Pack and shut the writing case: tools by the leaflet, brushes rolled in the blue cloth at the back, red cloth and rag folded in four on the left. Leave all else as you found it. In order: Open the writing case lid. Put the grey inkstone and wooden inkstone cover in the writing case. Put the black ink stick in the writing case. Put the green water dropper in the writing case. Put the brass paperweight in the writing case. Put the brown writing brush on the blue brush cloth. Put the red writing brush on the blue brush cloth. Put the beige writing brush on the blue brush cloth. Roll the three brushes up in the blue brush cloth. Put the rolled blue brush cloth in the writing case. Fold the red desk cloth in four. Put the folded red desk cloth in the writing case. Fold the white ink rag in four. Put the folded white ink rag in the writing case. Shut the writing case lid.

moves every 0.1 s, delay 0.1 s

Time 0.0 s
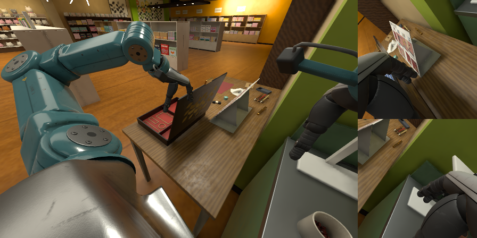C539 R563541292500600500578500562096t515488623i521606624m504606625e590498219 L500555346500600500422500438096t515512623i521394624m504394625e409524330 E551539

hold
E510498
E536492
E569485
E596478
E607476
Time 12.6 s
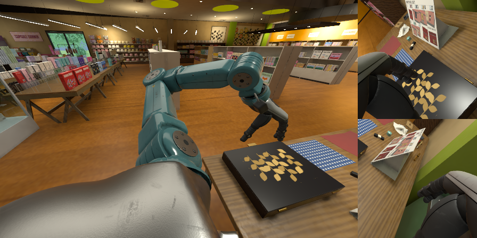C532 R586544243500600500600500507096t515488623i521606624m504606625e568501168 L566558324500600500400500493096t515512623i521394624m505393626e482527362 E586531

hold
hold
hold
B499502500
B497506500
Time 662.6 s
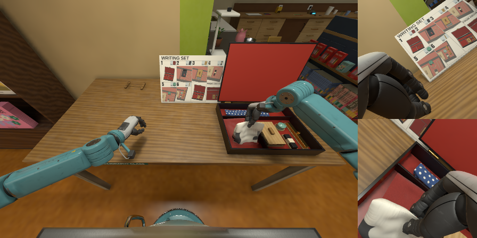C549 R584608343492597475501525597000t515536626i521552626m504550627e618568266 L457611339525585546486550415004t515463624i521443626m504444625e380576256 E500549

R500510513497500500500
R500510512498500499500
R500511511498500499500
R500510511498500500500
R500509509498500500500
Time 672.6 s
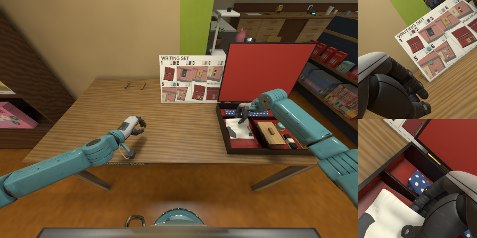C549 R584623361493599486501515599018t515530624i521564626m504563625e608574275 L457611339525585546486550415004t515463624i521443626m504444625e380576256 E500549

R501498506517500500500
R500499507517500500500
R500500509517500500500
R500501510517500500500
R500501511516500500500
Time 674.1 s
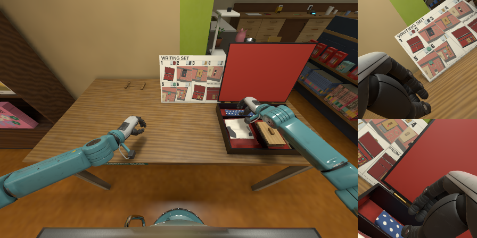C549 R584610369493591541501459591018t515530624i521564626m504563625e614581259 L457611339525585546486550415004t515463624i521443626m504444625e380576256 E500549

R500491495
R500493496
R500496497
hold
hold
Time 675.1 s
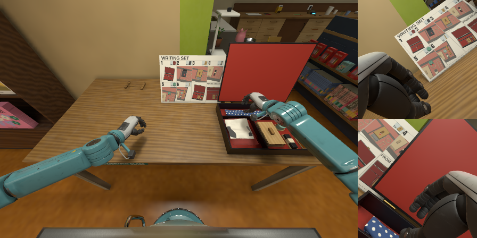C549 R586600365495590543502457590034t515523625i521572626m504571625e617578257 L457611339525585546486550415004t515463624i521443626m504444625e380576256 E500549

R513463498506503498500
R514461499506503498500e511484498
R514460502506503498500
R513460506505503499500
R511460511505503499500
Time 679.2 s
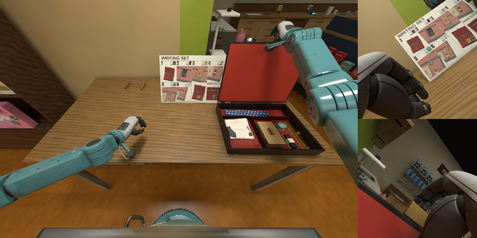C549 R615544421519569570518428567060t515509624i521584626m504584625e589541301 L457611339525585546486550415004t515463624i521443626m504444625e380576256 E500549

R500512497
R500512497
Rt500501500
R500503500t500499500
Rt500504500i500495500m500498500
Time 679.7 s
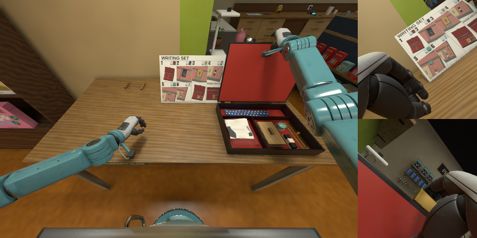C549 R615549419519569570518428567061t515509625i521586626m504584625e591547299 L457611339525585546486550415004t515463624i521443626m504444625e380576256 E500549

Rt501509499i500491499m500496499
R500502500t501512499i499490500
R500500496499499500500m500497500
R501497492t501512499i499489500m500495500
R501495487499499500500t501512499i500488499m500495500
R501494484499498500500i500489499m500495500e520510486
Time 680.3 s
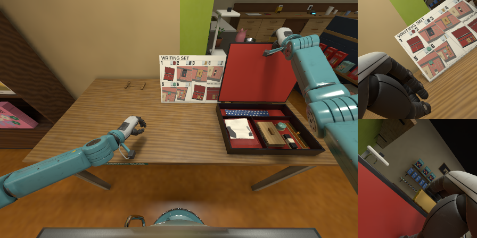C549 R615548417518570569518429568050t515516624i521582625m504579625e594549298 L457611339525585546486550415004t515463624i521443626m504444625e380576256 E500549

R501493481499498500500t501505499i500494499m500498500
R501493479499497501500t501500500i500498500
R501493478499497501500t501501500i500497500m500497500
R501494477499498500500t500499500
R501495477498498500500t500493501i500506501m500505501
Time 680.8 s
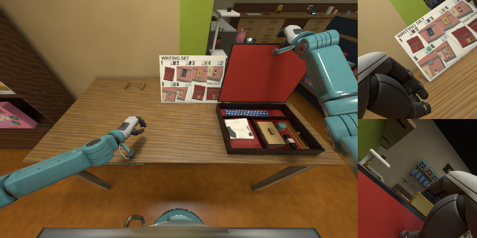C549 R615545407515572568515431570037t515522624i521574625m504574625e604554290 L457611339525585546486550415004t515463624i521443626m504444625e380576255 E500549

R501496477498497501500i500508501
R501496477i500508500
R501498477499498500500t500497500i500504500
R501499477498497500500
R501499477
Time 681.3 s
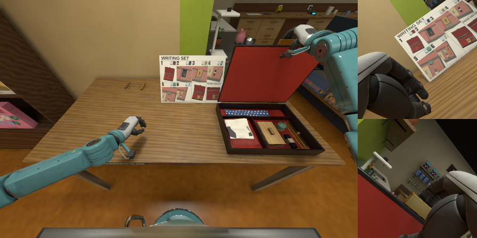C549 R615543395512574567513432572050t515515625i521582625m504579626e613557281 L457611339525585546486550415004t515463624i521443626m504444625e380576256 E500549

R501500477498498501500i500497500
R500501478499497501500
R501501477499498500500
R501502477499498500500
R502503477498498500500
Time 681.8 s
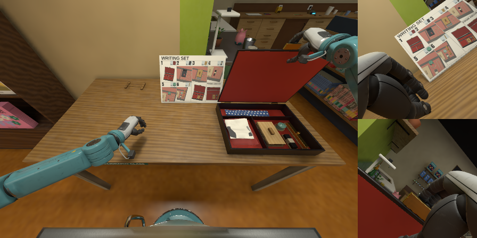C549 R615543383509575565510434575050t515514625i521580626m504579626e621558270 L457611339525585546486550415004t515463624i521443626m504444625e380576256 E500549

R501504478498498500500
R500504480499498500500
R500504482499498500500
R501503485499498501500
R501503489e508492485
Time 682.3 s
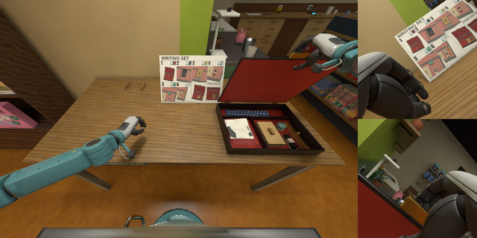C549 R615545371507577564507436576050t515514625i521580626m504579626e627556259 L457611339525585546486550415004t515463624i521443626m504444625e380576256 E500549

hold
R500501499
Rt500502500
R500500500
R500500499t500501500i500497500m500497500
R500502494i500495500m500494500
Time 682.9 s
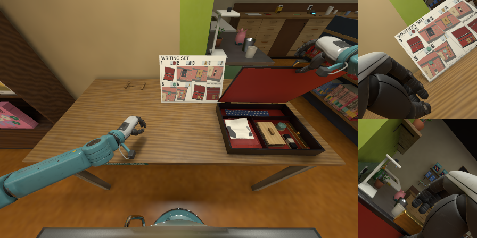C549 R616546368506577564507436577051t515513625i521580626m504579626e629554255 L457611339525585546486550415004t515463624i521443626m504444625e380576256 E500549

R500505488500499500500t500500499i500495500
R501507483t500501500i500498500m500499500
R502508480t500505500i500499500m500500499
R501509480500499500500t501510499i500496499m500499499
R496509482500498500500t501514499i500493499m500497499e503502480
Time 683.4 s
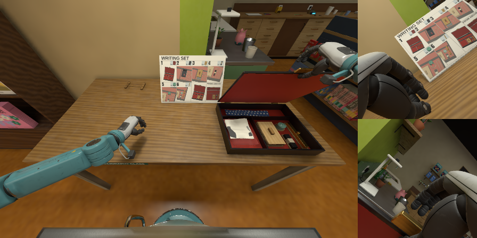C549 R616549362505577564507436577046t515514624i521575626m504575625e633549246 L457611339525585546486550415004t515463624i521443626m504444625e380576256 E500549

R497510481t501511498e494535487
R502514477500499500500t500511498i500493499m500494499e491542484
R503515475t499497501i500503501m500500501e492533479
R501515476501500500500t499494502e491528478
R501516477501500500500t499492502
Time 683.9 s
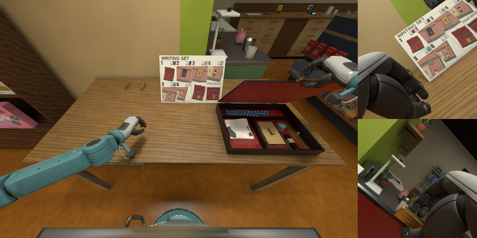C549 R615555350504576564504436576026t516527623i521567625m504570624e631560236 L457611339525585546486550415004t515463624i521443626m504444625e380576256 E500549

R501517478t499495501
R500518478501499500500
R500518479t500500499
R500519479501500500500t500502500
R500519480501500500500t500504500
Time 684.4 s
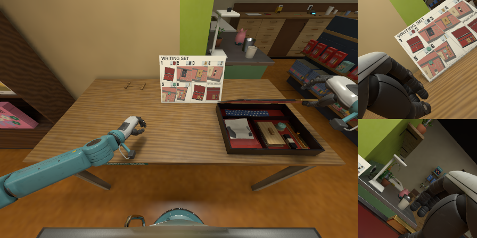C549 R616564339503575566504434575040t515517625i521572626m504572625e625573223 L457612339525585546486550415004t515463624i521443626m504444625e380576256 E500549

R500520481t500504500
R500522483502499500500t500505499
R500523484t500505499
R500523485502500500500
R500524486502500500500
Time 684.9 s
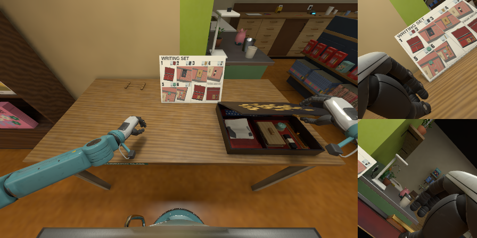C549 R616575329503573568503432573037t515520625i521572626m504572625e617580210 L457612339525585546486550415004t515463624i521443626m504444625e380576256 E500549

R500525487502499500500t500503499
R500526488502499500500
R500526489502500500500t501503499
R501525490502500500500
R501523492502499500500
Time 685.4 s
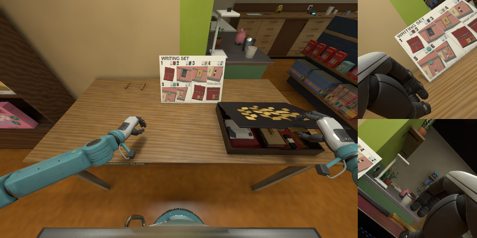C549 R615588322502570571503429570035t515522624i521572626m504572625e611581200 L457612339525585546486550415004t515463624i521443626m504444625e380576256 E500549

R500520493502499500500t500502500
R500516495
R500511496501500500500
Rt499501500
hold
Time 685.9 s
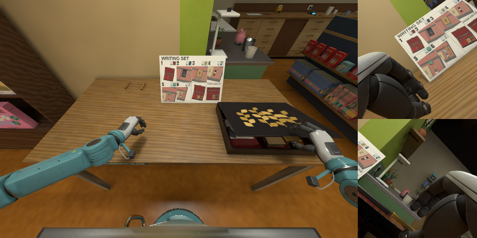C549 R616598319502568574502426568035t516522624i521572626m504572625e611578196 L457612339525585546486550415004t515463624i521443626m504444625e380576256 E500549

hold
R500502500
R500505499
R500508498501500500500
R500510497
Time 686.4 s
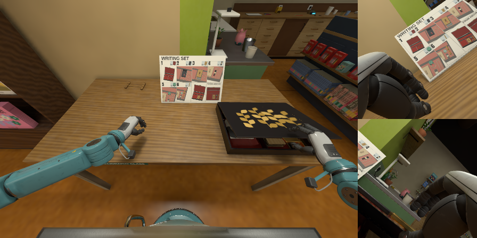C549 R616599318502567574502426567035t515521624i521572626m504572625e610578196 L457612339525585546486550415004t515463624i521443626m504444625e380576256 E500549

R500512497501500500500t499501501
R500513497501499500500
R500513498501499500500
R500512498501500500500
R500512498502500500500t500503499
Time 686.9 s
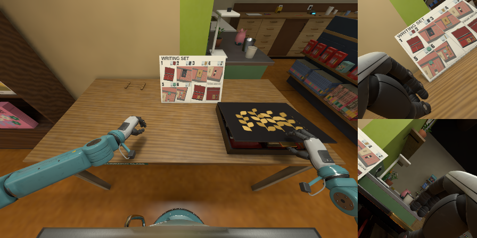C549 R616606317501566575502425566037t515520625i521572626m504572625e611577195 L457612339525585546486550415004t515463624i521443626m504444625e380576256 E500549

R500513498
R500513499501500500500
R500513499501500500500
R500512499
R500512499501499500500
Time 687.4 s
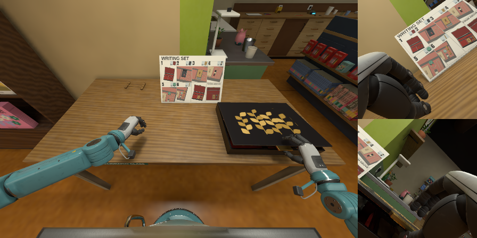C549 R616613316501563577502423563036t515521625i521572626m504572625e611578196 L457612339525585546486550415004t515463624i521443626m504444625e380576256 E500549

R500513499
R500512499501500500500
R500511500501500499500
R501511500501500499500
R501508500501500500500
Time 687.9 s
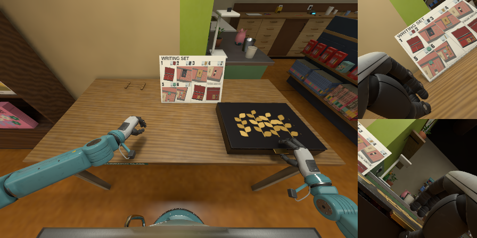C549 R616619316501562579501421562036t515521624i521572626m504572625e612579198 L457612339525585546486550415004t515463624i521443626m504444625e380576256 E500549

R500506499
Rt501500500
Rt500499500
hold
Rt500499500
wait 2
R500501495t500495500i500505500m500505500 L498499495501499500500t500506500i500495500m500494500
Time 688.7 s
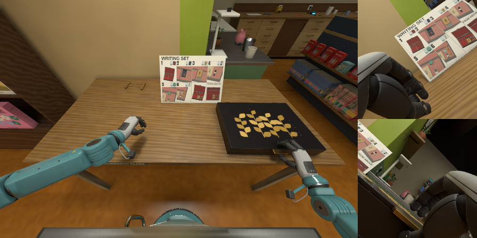C549 R616621316501561579501421561035t515522624i521572626m504572625e612580199 L457612339525585546486550415004t515463624i521443626m504444625e380576256 E500549

R500500490t500490500i500510500m500510500 L495499489503498499500t500511500i500489500m500488500
R500499485 L492499482505498499500t500516500i500484500m500485500
R499500481 L491499478506497499500t500518500i500482500m500483500
R499501480 L490498478506497499500t500516500i500485500m500485500
R500500480 L490498478506497500500
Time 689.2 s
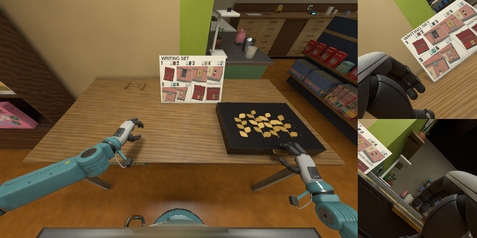C549 R616621310501562579501421562054t515512624i521581626m504582626e611577195 L454611332524582552490556417035t515478624i521428626m504428625e378576248 E500549

R501498480 L489498478506497500500
R502497480 L489499478505496500500e492492483
R502496480 L489499478505496499500
R502496481 L489499479505497499500
R502496485 L490499483504498500500
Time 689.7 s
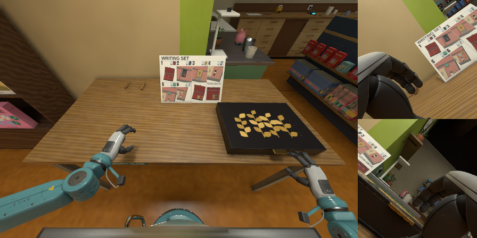C549 R616620299501562579501421562055t515512624i521582626m504582626e610570188 L448609321521576562495564423055t515488624i521419626m504418625e374572238 E500549

R501497490 L493500489502498500500
R501498495 L497500495
hold
hold
hold
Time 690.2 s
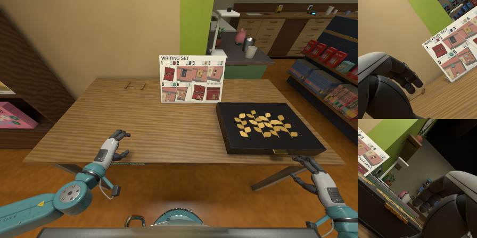C549 R617618294501561579501421561055t515512624i521582626m504582626e610567185 L445609316520573565498567426055t515488624i521419626m504418625e372569234 E500549

hold
hold
hold
hold
hold
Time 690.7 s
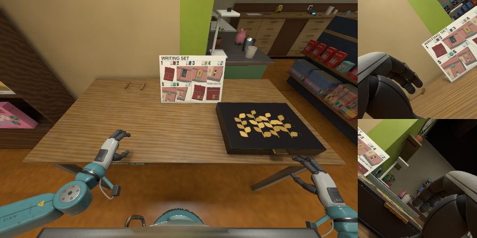C549 R617619294501561579501421561055t515512624i521582626m504582626e610567185 L445609316520573565498567425055t515488624i521419626m504418625e372569234 E500549

hold
hold
hold
hold
hold
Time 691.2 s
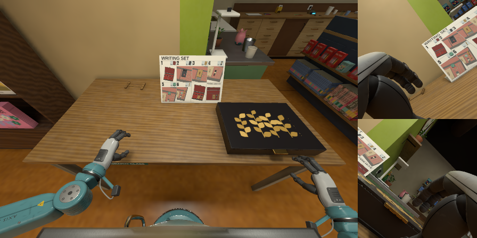C549 R617619294501561579501421561055t515512624i521582626m504582626e610567185 L445609316520573565498567425055t515488624i521419626m504418625e372569234 E500549

done
